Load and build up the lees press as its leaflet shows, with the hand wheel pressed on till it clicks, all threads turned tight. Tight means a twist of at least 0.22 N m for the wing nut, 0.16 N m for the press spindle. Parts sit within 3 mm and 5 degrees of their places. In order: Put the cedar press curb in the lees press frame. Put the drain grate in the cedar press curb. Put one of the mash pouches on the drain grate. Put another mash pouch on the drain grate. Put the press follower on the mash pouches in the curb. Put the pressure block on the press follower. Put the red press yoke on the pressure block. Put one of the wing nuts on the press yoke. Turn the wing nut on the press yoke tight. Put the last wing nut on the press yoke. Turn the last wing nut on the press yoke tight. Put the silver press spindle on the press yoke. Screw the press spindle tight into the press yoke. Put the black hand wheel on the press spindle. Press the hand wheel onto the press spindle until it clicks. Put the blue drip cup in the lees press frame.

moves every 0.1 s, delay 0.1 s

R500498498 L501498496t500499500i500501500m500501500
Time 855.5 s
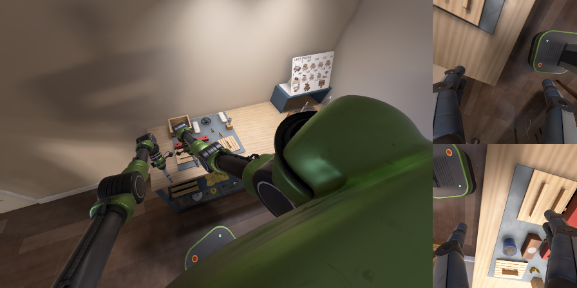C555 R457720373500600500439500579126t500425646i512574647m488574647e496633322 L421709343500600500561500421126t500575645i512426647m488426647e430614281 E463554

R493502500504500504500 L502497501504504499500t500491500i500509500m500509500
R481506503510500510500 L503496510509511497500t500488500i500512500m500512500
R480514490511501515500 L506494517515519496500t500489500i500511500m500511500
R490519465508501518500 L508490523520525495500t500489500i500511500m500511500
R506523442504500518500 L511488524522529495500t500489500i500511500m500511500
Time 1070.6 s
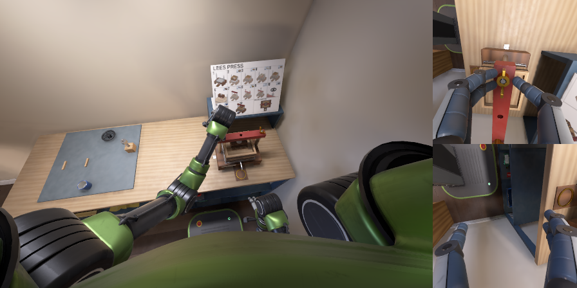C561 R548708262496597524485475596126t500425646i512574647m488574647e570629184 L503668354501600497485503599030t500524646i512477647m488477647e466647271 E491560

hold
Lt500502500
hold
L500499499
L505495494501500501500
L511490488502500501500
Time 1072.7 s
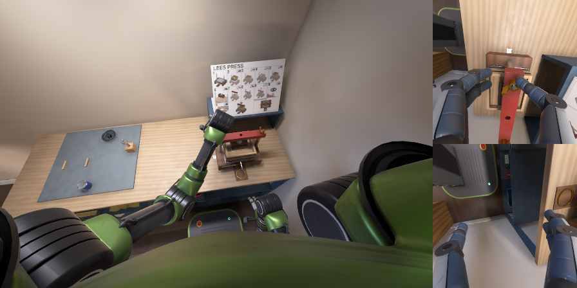C561 R549708262496597524485475596126t500425646i512574647m488574647e570629185 L501665349500600500485500599040t500527645i512470647m488470647e464650266 E491560

L523500502t500505501
L521499492
L517499484t500502500
L509499478
L500500476t500498499
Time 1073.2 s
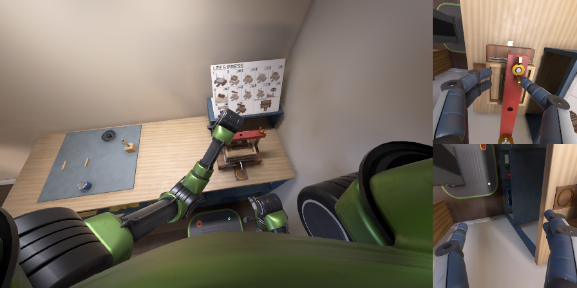C561 R548708262496597524485475596126t500425646i512574647m488574647e570629184 L510665348499600500485500599047t500535646i512470647m488470647e468648268 E491560

L490500478
L482500482t500495499
L477500490t500494499
L474500499
L478500509
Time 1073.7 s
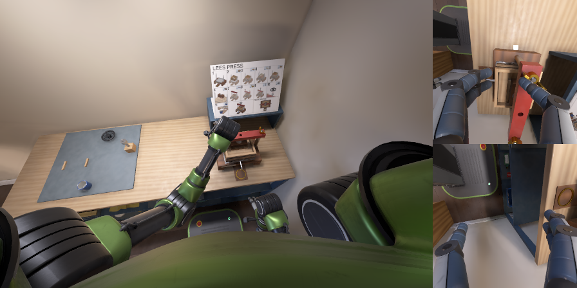C561 R548708262496597524485475596126t500425646i512574647m488574647e570629184 L504665341500600500485500599044t500532645i512470647m488470647e464651262 E491560

L483500517
L492500522t500501501
L500500524t500503501
L511500520t500504501
L518500514t500505501
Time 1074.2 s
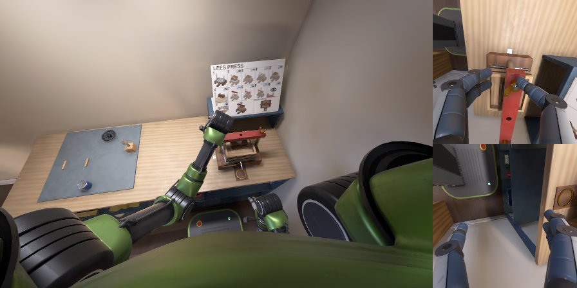C561 R548708262496597524485475596126t500425646i512574647m488574647e570629185 L501665349500600500485500599040t500528645i512470647m488470647e463650266 E491560

L522500504t500505501
L523500495
L519499487
L512499480
L503500476t500498500
